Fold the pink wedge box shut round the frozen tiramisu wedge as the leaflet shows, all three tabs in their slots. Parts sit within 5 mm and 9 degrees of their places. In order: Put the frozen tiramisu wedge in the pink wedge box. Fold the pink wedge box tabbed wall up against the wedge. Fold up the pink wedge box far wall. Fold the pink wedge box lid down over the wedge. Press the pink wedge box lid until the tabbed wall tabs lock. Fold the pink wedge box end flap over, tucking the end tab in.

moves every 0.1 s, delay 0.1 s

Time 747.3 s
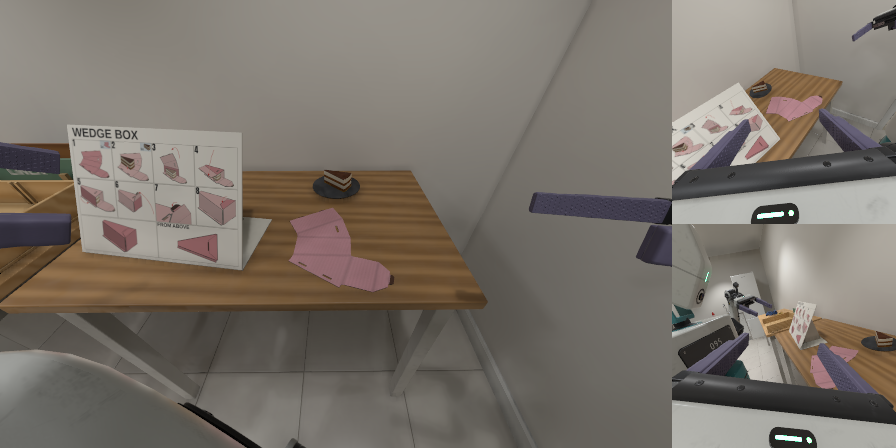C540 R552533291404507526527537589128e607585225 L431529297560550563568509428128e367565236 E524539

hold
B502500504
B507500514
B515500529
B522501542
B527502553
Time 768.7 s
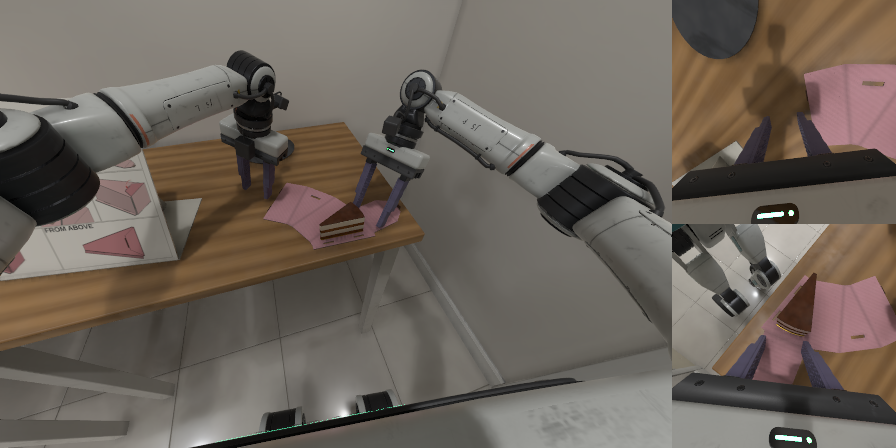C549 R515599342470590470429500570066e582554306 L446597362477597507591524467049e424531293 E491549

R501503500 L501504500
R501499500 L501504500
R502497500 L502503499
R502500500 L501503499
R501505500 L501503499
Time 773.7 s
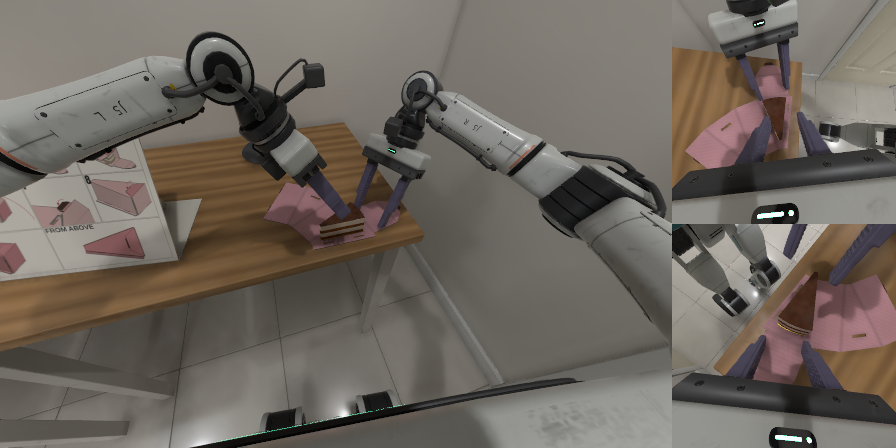C549 R516600342470590470429500570066e583554305 L498578329546588514548488413049e401533285 E491549

L503507502513493510500
L503509505513493509500
L502512508512493507500
L502511508508495505500
L501508506504498503500
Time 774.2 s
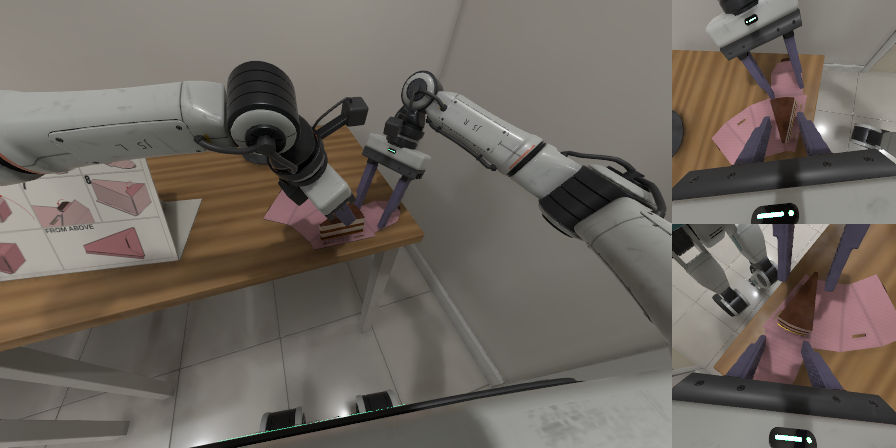C549 R516600342470590470429500570066e583554305 L499583331527587541559519421049e407526287 E491549

L500504502504501505500
L500501497507502509500
L501499495509502511500
L500500495510502512500
L500502496509503513500
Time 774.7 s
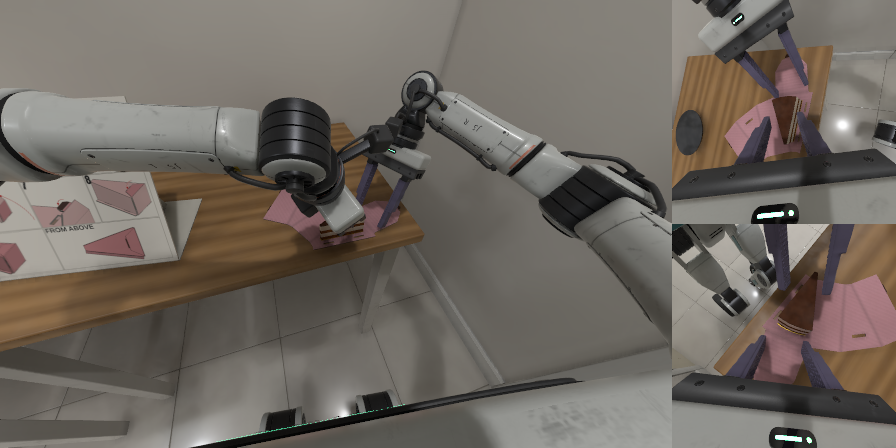C549 R516600342470590470429500570066e583554305 L499584330516584552555536425049e414523289 E491549

L500505497507504514500
L500506498507503514500e527487502
L500506499509502514500e529489502
L500506500510501513500
L500506501510500513500
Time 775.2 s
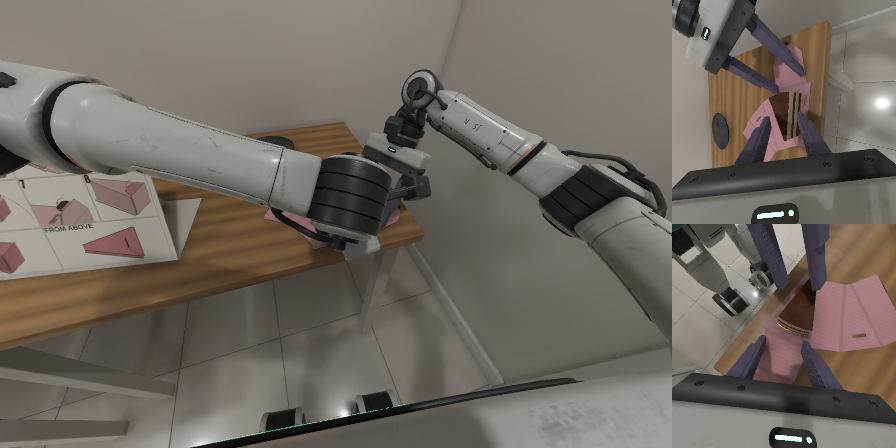C549 R516599342470590470429500570066e583554306 L499586328499576565538561430049e428516291 E491549

L499506502509500512500
L499505501507501511500
L499503501504501507500
L500502501
hold
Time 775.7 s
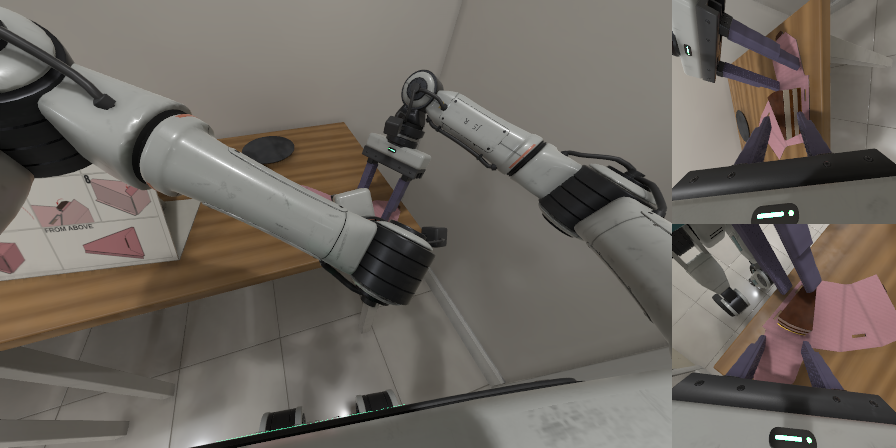C549 R516599342470590470429500570066e583554305 L499588328485563576523577441049e441515291 E491549

hold
L500493500
L501484498
L500473497499499500500
L496468499498497499500
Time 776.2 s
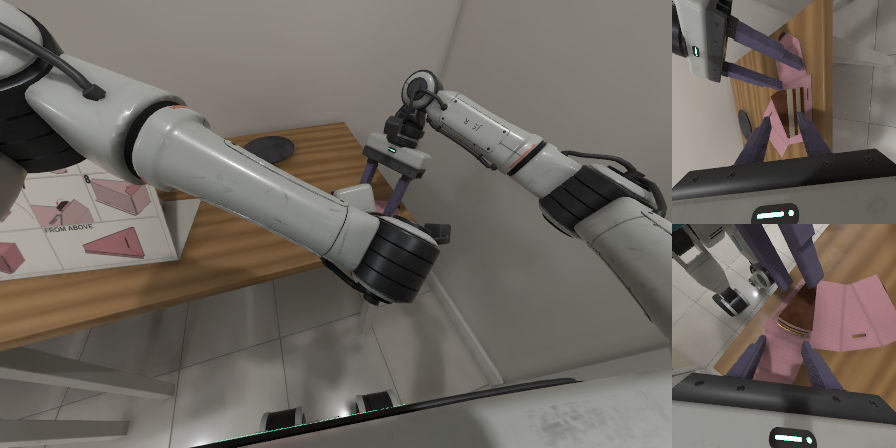C549 R516599342470590470429500570066e583554305 L499585328485563576523577441049e441514291 E491549

L482475510495491497500
L467487522490484494500
L459497528488481492500
L457503529487480491500
L457507529487479491500
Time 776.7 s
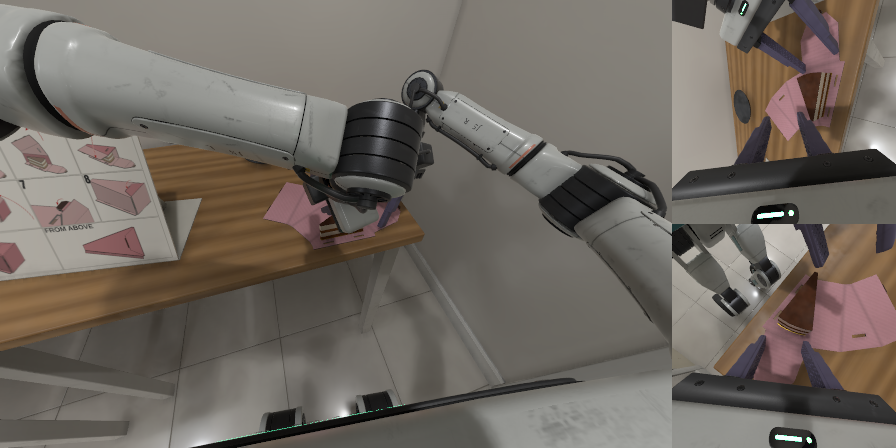C549 R516599342470590470429500570066e583554305 L487574335476574563542566438049e429510289 E491549

L458511529488479492500
L460516528488480493500
L461519527488481492500
L461521527489481492500
L463522527489481493500
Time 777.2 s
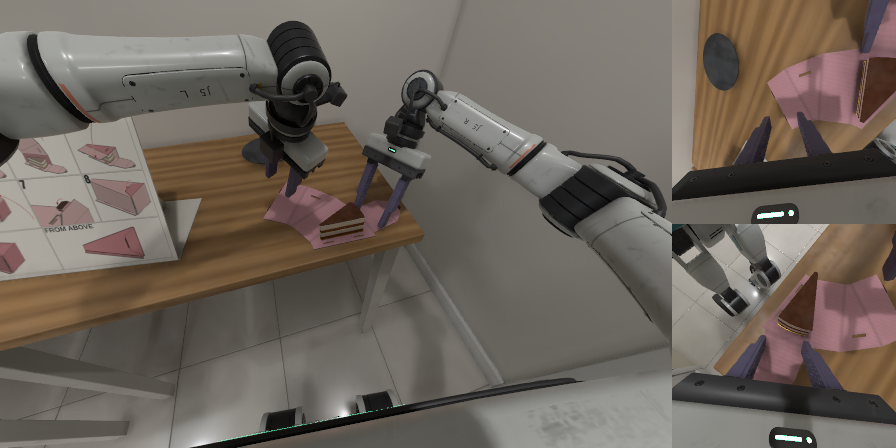C549 R516599342470590470429500570066e583554305 L464580350471590531574542447049e419518290 E491549

L467523525490483493500
L472524521492486494500
L482525514495491497500
L493524507498496499500
L499519504
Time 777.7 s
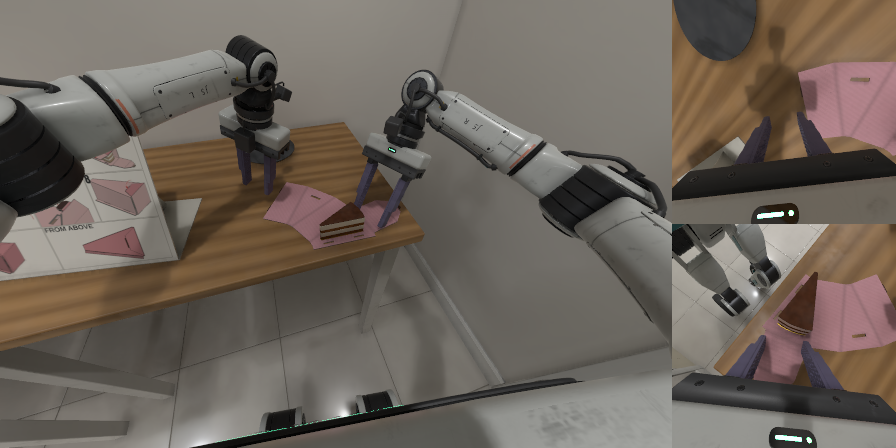C549 R516599342470590470429500570066e583554305 L447593361477597506591524466049e424528293 E491549

L500512502
L501506501
L500503501
hold
hold
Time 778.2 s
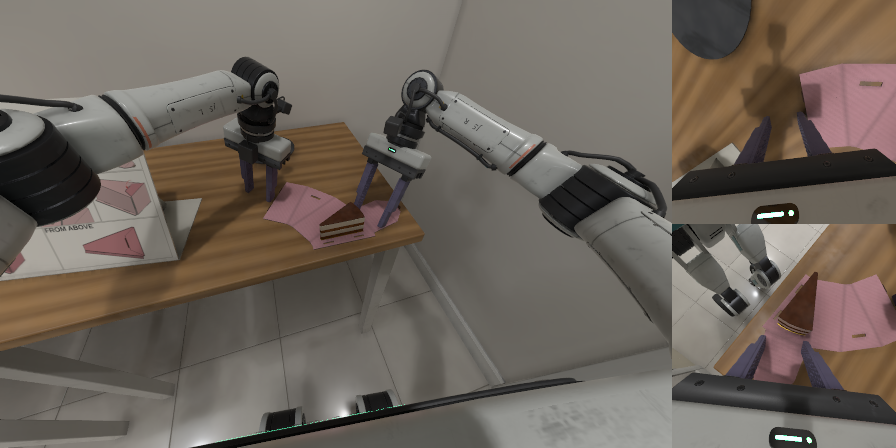C549 R516599342470590470429500570066e583554306 L447599362477597507591524466049e424531293 E491549

hold
L501502501
L501503501
L501504501
L501504501
L503505500
L505504500
